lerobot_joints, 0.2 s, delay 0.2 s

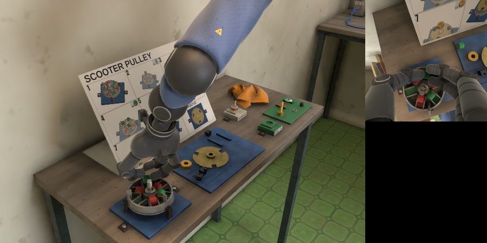R joints 135 -6 -124 111 -54 12 -43, 686 155 76, 37 -10 -92, -42 -90 -8, 4, tips 0 -15 159, 15 9 159, -15 15 161. Torso joints 539. Base. Camera 194 655 642, 52 -68 -51, -79 -61 1
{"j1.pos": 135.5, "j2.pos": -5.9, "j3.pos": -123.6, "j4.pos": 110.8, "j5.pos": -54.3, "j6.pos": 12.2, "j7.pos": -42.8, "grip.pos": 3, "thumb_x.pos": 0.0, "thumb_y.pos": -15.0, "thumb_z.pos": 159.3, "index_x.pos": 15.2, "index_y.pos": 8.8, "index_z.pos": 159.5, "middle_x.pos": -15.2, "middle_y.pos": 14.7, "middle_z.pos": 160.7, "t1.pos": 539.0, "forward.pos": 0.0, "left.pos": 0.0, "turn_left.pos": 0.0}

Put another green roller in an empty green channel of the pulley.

{"j1.pos": 134.8, "j2.pos": -6.3, "j3.pos": -123.8, "j4.pos": 110.2, "j5.pos": -54.4, "j6.pos": 12.4, "j7.pos": -43.1, "grip.pos": 0, "thumb_x.pos": 0.0, "thumb_y.pos": -12.6, "thumb_z.pos": 157.9, "index_x.pos": 15.2, "index_y.pos": 8.6, "index_z.pos": 159.3, "middle_x.pos": -15.2, "middle_y.pos": 10.1, "middle_z.pos": 158.3, "t1.pos": 539.0, "forward.pos": -0.1, "left.pos": 0.0, "turn_left.pos": 0.0}
